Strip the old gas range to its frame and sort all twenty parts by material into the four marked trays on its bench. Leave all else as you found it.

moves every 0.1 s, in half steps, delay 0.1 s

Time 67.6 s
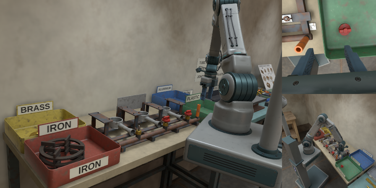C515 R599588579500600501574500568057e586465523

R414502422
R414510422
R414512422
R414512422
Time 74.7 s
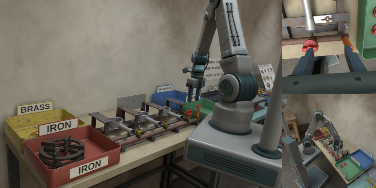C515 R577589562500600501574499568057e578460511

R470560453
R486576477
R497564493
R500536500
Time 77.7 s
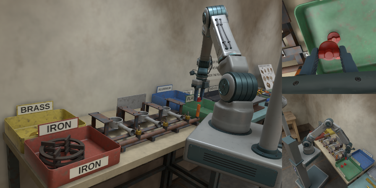C515 R596600604500600499582500557038e582479539

R530584558503504499500
R519592538503504499500
R509590520
R502564508
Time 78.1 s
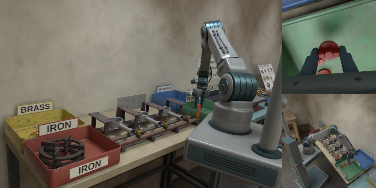C515 R602617614500600500584500554038e586495551

R501536503500500500515
R500512500
hold
hold
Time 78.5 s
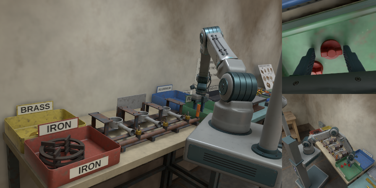C515 R602624615500600500584500554053e586502555

hold
hold
R498470499
R499440494500502500500
R495412478500504500500e483434459
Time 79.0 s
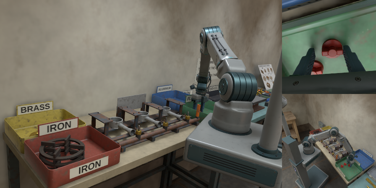C515 R602622615500600500584500554053e586500555

R488408455500506500500
R480414434500508500500
R476428417500510500486
R473440406500510500500
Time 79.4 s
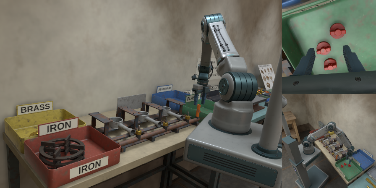C515 R599605607500600501586500551053e583485544

R469448401500510500500
R470454397499510502500
R470464397497510501500
R473488403498510499500
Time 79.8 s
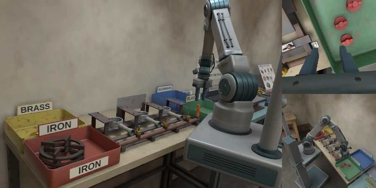C515 R594593587500600501589500545039e580470528

R475516414498508499500
R483550443499506502500
R492570471499504502500
R499560490
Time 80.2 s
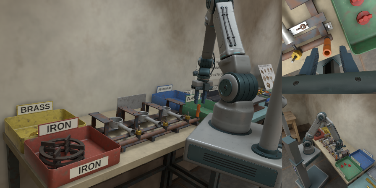C515 R589595570500600501592500539039e578465520

R499536497
R500512500500500500500
hold
hold
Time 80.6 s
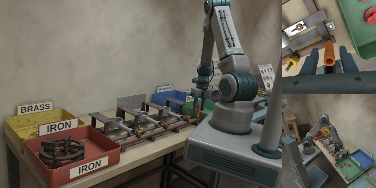C515 R589604569500600500592500538039e579469526

R500500500500500500460
hold
hold
hold
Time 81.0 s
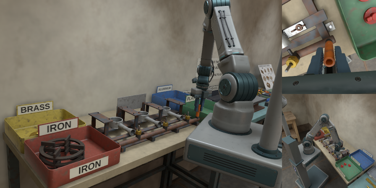C515 R589604569500600500592500538016e579469526

hold
hold
R498482499
R498464499
R499444497
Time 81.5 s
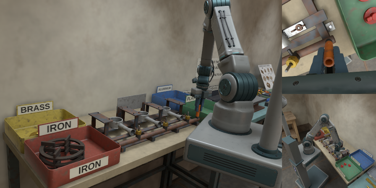C515 R589604569500600500592500538016e579468526

R500446500500502500500
R508458510500512500500
R518474520500522500500
R529498532500530500500
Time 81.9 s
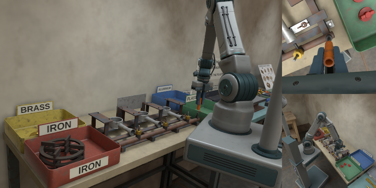C515 R589593570500600501593500536016e578463518

R542516542500536500500
R548528548500538500500
R550532552500538500500
R550536552500538500500
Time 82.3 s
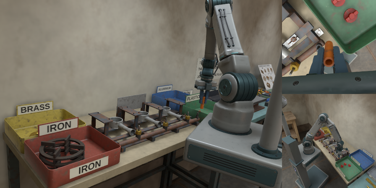C515 R596595577500600500599500513016e579468525

R552538553500538500500
R552538553501538498500
R550538552503538499500e507552554
R547540550503538499500
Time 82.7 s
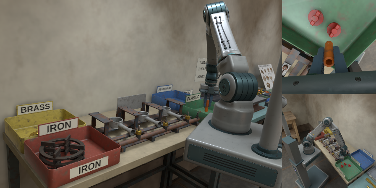C515 R607603588500600500599500486016e581477537

R546542547500538500500
R538544537500534500500
R526544526502528501500
R512536512503516499500
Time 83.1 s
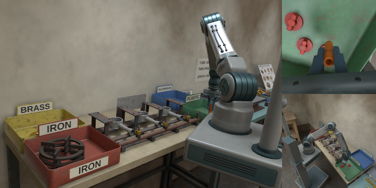C515 R616611598500600499592500461016e583488547

R504524505501506498518
R500512500
R500504500500500500500
hold
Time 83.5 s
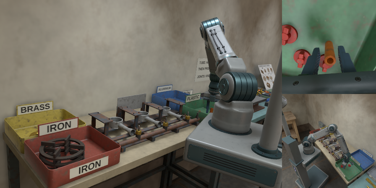C515 R617617599501600500589500454034e584493550

hold
hold
hold
hold
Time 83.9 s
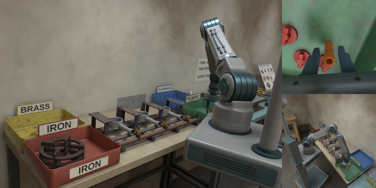C515 R617617599500600500589500454034e584493550

hold
hold
hold
hold
R494474494500506500500
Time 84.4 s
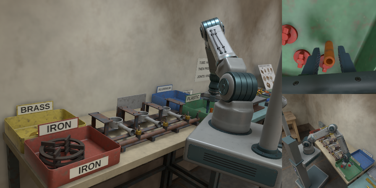C515 R617617599500600500589500454034e584493550

R485450486500512500500
R466434467500522500500
R447440449500530500504
R433454433500536500500
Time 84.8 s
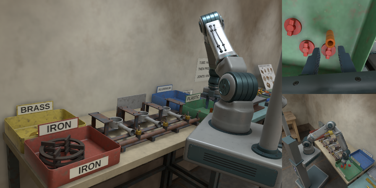C515 R613607595500600500583500445034e580487545

R427468424500538500500
R423476422499538502500
R421480423499538502500
R421480423499536502500
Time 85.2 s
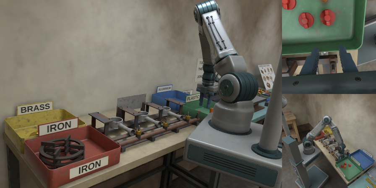C515 R598601580500600500566500425038e570476532

R422482424500536500500
R423486422500536500500
R424492425500538500500
R429508428499538502500
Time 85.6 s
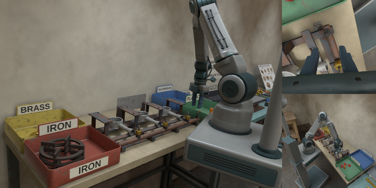C515 R583597564501600501544500410038e561469518

R439524439499534502500e459502468
R458548458499526502500e465520504
R478562479500518500500e476532535
R494554494e494528541
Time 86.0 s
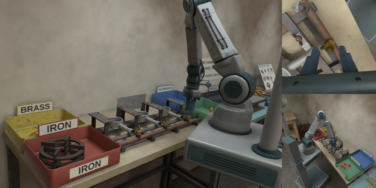C515 R572604553500600500524500403038e553469511

R500532500e501518529
R500512500e503508514
R498504499e501502506
Re502500501
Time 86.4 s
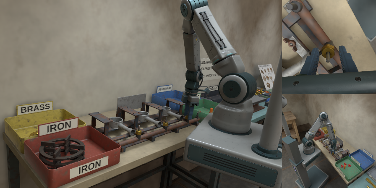C515 R571610553500600500522500402038e552473517

hold
hold
R499500502
R498500503500500500462
hold
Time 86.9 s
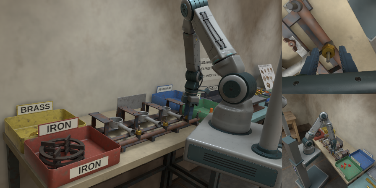C515 R571610553500600500522500402038e552473517

hold
hold
R499500502500494500500
R499500502500458500500
R500500500498420499500
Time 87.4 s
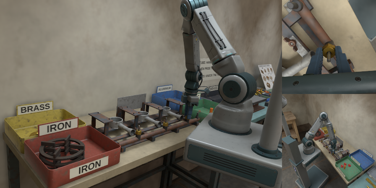C515 R571610553500600500523500403023e552473517

R499500502498396499500
R499502502498392499500
R499502502500390500500
R499502502500390500500
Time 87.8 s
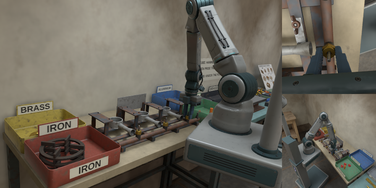C515 R571610553500600500575500434023e559471519

R499502502501392498500
R499502502501392498500
R498502503499392497500
R498502503499394497500
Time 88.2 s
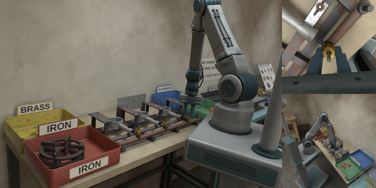C515 R571610553500600500600500503023e567469522

R498502503500408500500
R496502502500426500515
R496502502500456500500
R497502501500482500500
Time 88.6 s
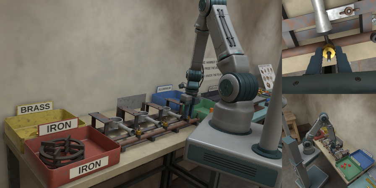C515 R571610553500600500579500562037e572468523

hold
R501500498
R497498489
R493498481
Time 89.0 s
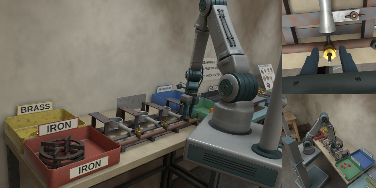C515 R571610553500600500573500568038e573468524

R483498497
R472498515
R458498514
R452498499
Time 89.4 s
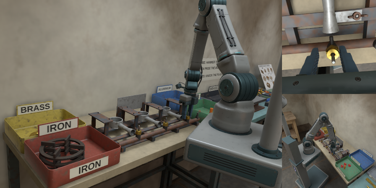C515 R569610553500600500574500567039e571468523

R463500473
R482500461
R510500452
R537500448
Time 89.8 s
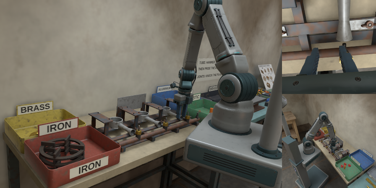C515 R561609551500600501573500568038e566468520

R552500466
R544500497
R533500523
R517498537
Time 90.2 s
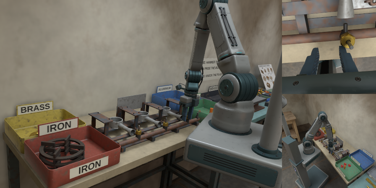C515 R569609544500600500573500568038e573466520

R490498548
R463498557
R442498537
R446500504
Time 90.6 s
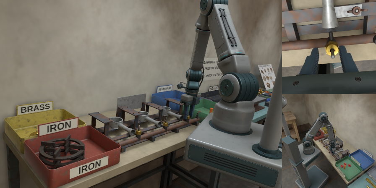C515 R570609553500600500574500567038e572468522

R462500474
R480500460
R509498451
R535498447
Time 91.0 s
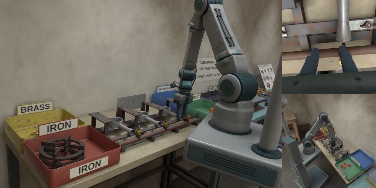C515 R561609551500600501573500568038e567468520

R552500466
R547500496
R536500522
R519500538
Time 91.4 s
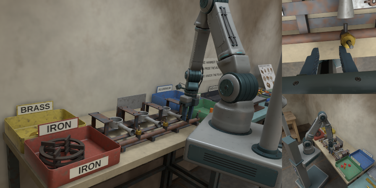C515 R569609544500600500573500568038e573465519

R490500548
R459500555
R444500534
R447500503
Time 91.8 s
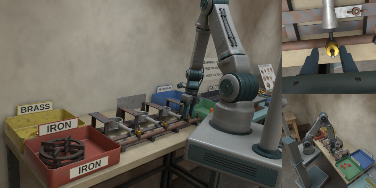C515 R570609553500600500574500567039e572467522

R462500474
R480500460
R510500452
R538500450
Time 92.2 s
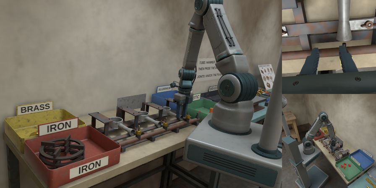C515 R561609551500600500573500568038e567467520

R551500470
R544500497
R533500523
R517500534
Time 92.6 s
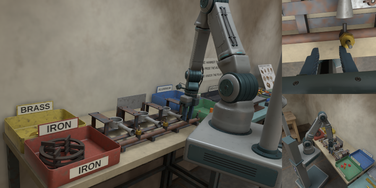C515 R569609544500600500574500568038e573465519

R495500539
R478500540
R484500526
R504500512
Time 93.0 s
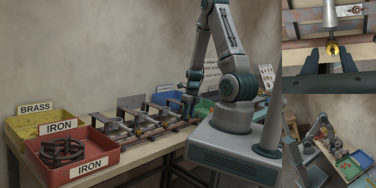C515 R570609552500600500574500567038e573467522

R512500503
hold
hold
hold
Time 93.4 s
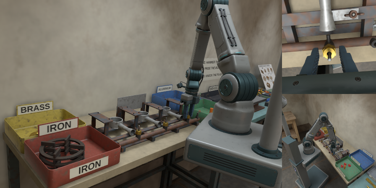C515 R571609553500600500574500568038e574467523

hold
R500500500500500500462
hold
hold
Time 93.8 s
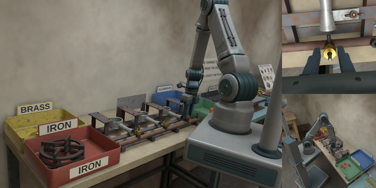C515 R571609553500600500574500568023e574467523

hold
R498496499
R498488499e492494486
R498486499e493492484
hold
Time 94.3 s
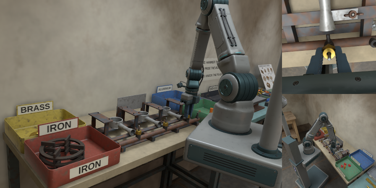C515 R571608553500600500574500568023e573467521

hold
hold
R498468499
R496438500500502500500
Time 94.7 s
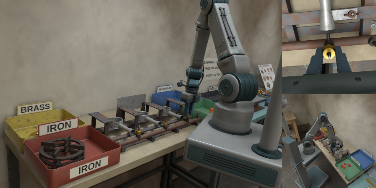C515 R571607553500600500574500568023e573466520

R482424496502510501500
R462436493501520503500
R430456488501528503500
R400474483501534503500
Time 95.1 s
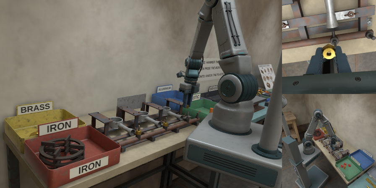C515 R566593552499600501580500561023e573459508

R383490480501536503500
R380500478498534503500
R382506479500534504500
R382506479500532504500
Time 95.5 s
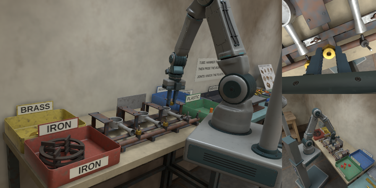C515 R543591548498600501592502540023e564459501

R380506478500532504500
R380506478500530504500
R382508479500530504500
R382506479501530503500
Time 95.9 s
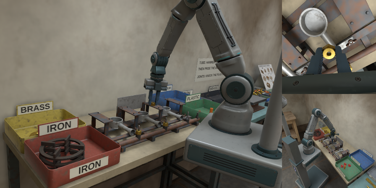C515 R519593543496600502598504519023e551464497

R382506479500530504500
R380506478500530504500
R382506479498530503500
R382506479498530503500
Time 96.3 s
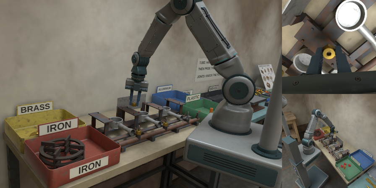C515 R494594539495600502600505498023e538470492

R382506479500530504500
R380506478500530504500
R380504478500530504500
R380506478500530504500
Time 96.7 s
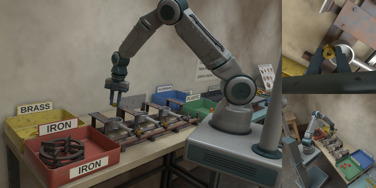C515 R470596534493600502597507476023e526480486

R382506479500530504500
R382506479497532505500
R382506479497532505500
R380508481499532506500
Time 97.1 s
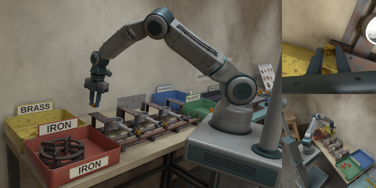C515 R446597530492600503589508456023e514493482

R382514479499532506500
R384524478497534505500
R403552483497532505500
R426582487498526503500
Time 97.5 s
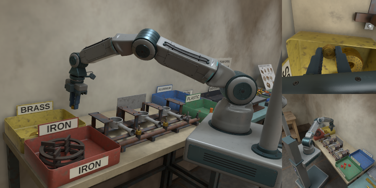C515 R423601525490599503576509436023e504514483

R456600494500520504500
R478598498500512504500
R492570502
R497538501499502502512
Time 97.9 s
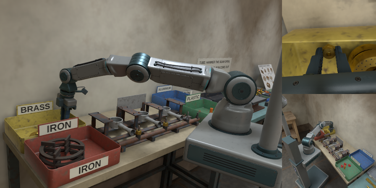C515 R415620524489599504568510427023e500537489

R499512502
hold
hold
hold
hold
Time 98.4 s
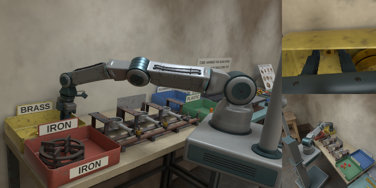C515 R415623524488599503567510427035e500542490

R503470499
R504438500500502500500
R514404499500504500500
R533396499499506497503
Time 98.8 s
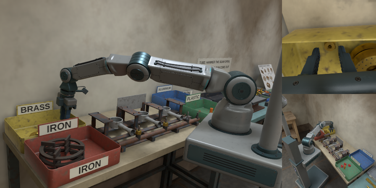C515 R415615524488599504566511426035e500536489

R558400501499510497500e519376453
R582418501498512496500e533374450
R602444499497514498500e539380451
R613466499498514496500
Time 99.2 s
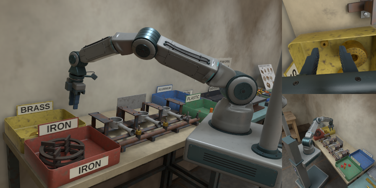C515 R428597524490599503561509422038e504513481

R620486499498514496500
R622496500498514496500
R624500501498514496500
R624500501498512496500
